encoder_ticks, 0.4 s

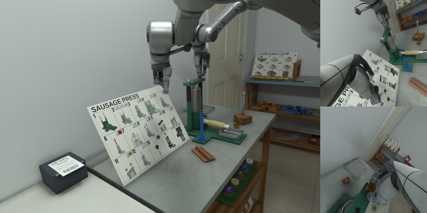R joints 118 27 -111 94 107 -92 158, 644 -56 1034, 0 -1 -100, 15 -99 1, 24, tips 15 29 134, 26 70 135, 6 69 135, -11 47 60. L joints 95 89 -98 123 97 -36 7, 593 303 1023, 0 -1 -100, -71 71 0, 19, tips 16 -26 122, 17 -75 124, 7 -47 80, -11 -44 71. Torso joints 694. Base. Camera 109 899 1202, 63 -72 -30, -77 -64 -7
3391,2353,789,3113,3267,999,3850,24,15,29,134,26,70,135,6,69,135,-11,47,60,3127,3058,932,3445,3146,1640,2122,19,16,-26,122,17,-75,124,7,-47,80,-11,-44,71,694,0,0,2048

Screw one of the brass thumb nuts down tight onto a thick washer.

3399,2459,769,3307,3013,1158,3622,28,15,27,134,26,72,135,6,71,135,-11,47,60,3128,3058,932,3446,3147,1638,2122,20,16,-26,122,17,-75,124,7,-47,80,-11,-44,71,693,0,0,2048
